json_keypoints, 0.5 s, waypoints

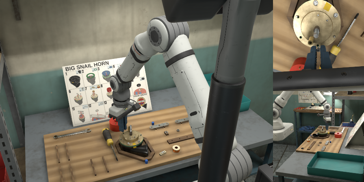R 549 145 959, 0 0 -100, -51 86 0, 8. Base. Camera -400 420 1704, 82 -29 -50, -34 -94 -1
{"arm": {"points": [549.8, 145.6, 1079.1, 556.5, 133.2, 959.1, 542.1, 157.2, 959.1]}, "base": [0.0, 0.0, 0.000]}

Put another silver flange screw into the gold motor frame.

{"arm": {"points": [550.7, 144.7, 1073.5, 556.8, 132.9, 953.6, 543.9, 154.3, 953.4]}}
